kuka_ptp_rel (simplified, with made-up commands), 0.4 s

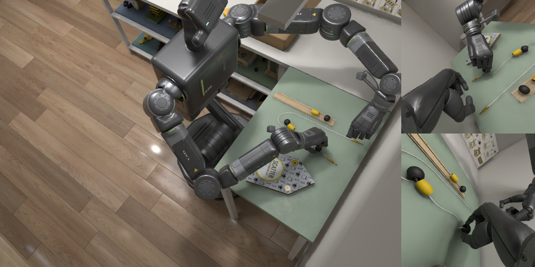R joints 59 17 -63 98 48 -57 -22, 506 87 31, 42 9 -90, 9 99 14, 11, tips 14 28 124, 15 63 126, 7 45 63, -10 43 56, -22 42 51. L joints 97 34 -93 59 128 -76 -74, 584 182 112, 0 0 -100, 6 100 0, 6, tips 18 -32 106, 18 -62 108, 6 -43 74, -10 -41 66, -21 -39 60. Torso joints 231. Base. Camera 674 -471 1283, -40 23 -89, 73 66 -16

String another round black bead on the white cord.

R: PTP_REL {A1 -5.69, A2 -0.99, A3 -8.14, A4 15.82, A5 -22.55, A6 -11.45, A7 9.00}
R: GRIP(0.0)
L: PTP_REL {A1 -0.04, A2 -0.11, A3 0.00, A4 -0.21, A5 0.02, A6 -0.06, A7 -0.08}
L: GRIP(6.4)
